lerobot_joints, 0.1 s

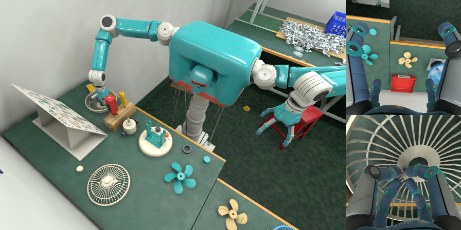R joints 57 82 -88 97 87 -55 162, 394 -478 28, 0 -1 -100, -69 -72 1, 14, tips 0 -14 122, 14 0 121, 0 13 122, -14 0 121. L joints 44 118 -20 130 126 -92 1, 262 397 368, -1 0 -100, -79 61 0, 124, tips 0 69 123, 69 0 124, 0 -69 124, -69 0 124. Torso joints 490. Base. Camera 823 265 901, -55 -31 -78, -57 82 8
{"right_j1.pos": 57.0, "right_j2.pos": 81.6, "right_j3.pos": -88.4, "right_j4.pos": 97.0, "right_j5.pos": 87.4, "right_j6.pos": -54.6, "right_j7.pos": 162.1, "right_grip.pos": 11, "right_thumb_x.pos": 0.0, "right_thumb_y.pos": -14.3, "right_thumb_z.pos": 121.7, "right_index_x.pos": 14.0, "right_index_y.pos": 0.0, "right_index_z.pos": 121.4, "right_middle_x.pos": 0.0, "right_middle_y.pos": 13.2, "right_middle_z.pos": 121.8, "right_ring_x.pos": -14.0, "right_ring_y.pos": 0.0, "right_ring_z.pos": 121.4, "left_j1.pos": 44.0, "left_j2.pos": 118.3, "left_j3.pos": -20.2, "left_j4.pos": 130.5, "left_j5.pos": 125.9, "left_j6.pos": -91.8, "left_j7.pos": 1.0, "left_grip.pos": 99, "left_thumb_x.pos": 0.0, "left_thumb_y.pos": 69.0, "left_thumb_z.pos": 123.3, "left_index_x.pos": 68.8, "left_index_y.pos": 0.0, "left_index_z.pos": 123.7, "left_middle_x.pos": 0.0, "left_middle_y.pos": -68.8, "left_middle_z.pos": 123.7, "left_ring_x.pos": -68.8, "left_ring_y.pos": 0.0, "left_ring_z.pos": 123.7, "t1.pos": 489.9, "forward.pos": 0.0, "left.pos": 0.0, "turn_left.pos": 0.0}

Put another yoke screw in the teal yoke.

{"right_j1.pos": 56.8, "right_j2.pos": 81.5, "right_j3.pos": -88.5, "right_j4.pos": 97.5, "right_j5.pos": 86.1, "right_j6.pos": -53.9, "right_j7.pos": 162.8, "right_grip.pos": 2, "right_thumb_x.pos": 0.0, "right_thumb_y.pos": -7.3, "right_thumb_z.pos": 118.7, "right_index_x.pos": 4.1, "right_index_y.pos": 0.0, "right_index_z.pos": 116.4, "right_middle_x.pos": 0.0, "right_middle_y.pos": 2.2, "right_middle_z.pos": 115.8, "right_ring_x.pos": -4.0, "right_ring_y.pos": 0.0, "right_ring_z.pos": 116.4, "left_j1.pos": 44.0, "left_j2.pos": 118.3, "left_j3.pos": -20.2, "left_j4.pos": 130.5, "left_j5.pos": 125.9, "left_j6.pos": -91.8, "left_j7.pos": 1.0, "left_grip.pos": 99, "left_thumb_x.pos": 0.0, "left_thumb_y.pos": 68.4, "left_thumb_z.pos": 123.5, "left_index_x.pos": 69.1, "left_index_y.pos": 0.0, "left_index_z.pos": 123.5, "left_middle_x.pos": 0.0, "left_middle_y.pos": -69.1, "left_middle_z.pos": 123.6, "left_ring_x.pos": -69.1, "left_ring_y.pos": 0.0, "left_ring_z.pos": 123.5, "t1.pos": 490.0, "forward.pos": 0.0, "left.pos": 0.0, "turn_left.pos": 0.0}
